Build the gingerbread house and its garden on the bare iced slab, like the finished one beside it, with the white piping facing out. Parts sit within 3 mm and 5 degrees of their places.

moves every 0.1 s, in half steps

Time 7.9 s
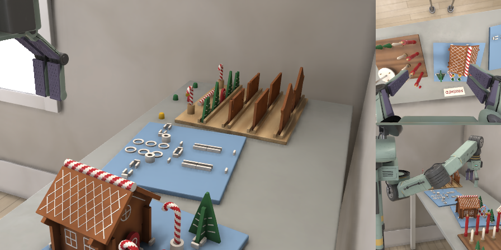C524 R448549364500600500551500586120e365519346

hold
B503503503
B512511511
B522520521
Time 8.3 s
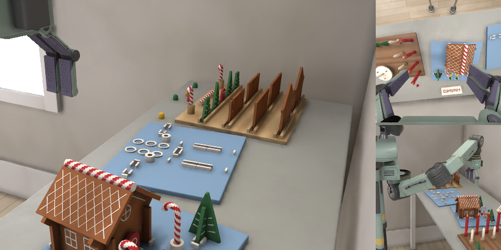C524 R454549367501600500549500587120e369519347

B530528529
B534532532
B533532531
B528526527
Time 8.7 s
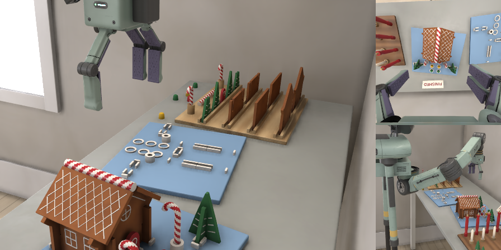C524 R482550387500600500540500592120e398519358

B520518520
B509509509
hold
hold
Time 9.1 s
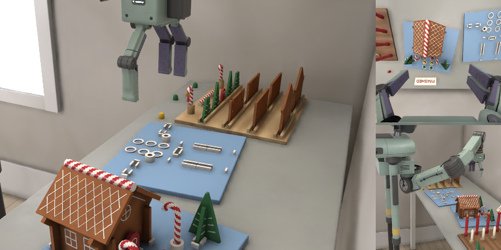C524 R488549392500600500538500593120e409519363

hold
hold
hold
hold
hold
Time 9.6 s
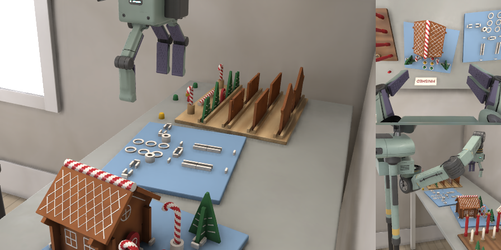C524 R488549392500600500538500593120e408519363

R499508484500500500460
R500516464500504500460
R501530440500512500460
R501540420500522500460
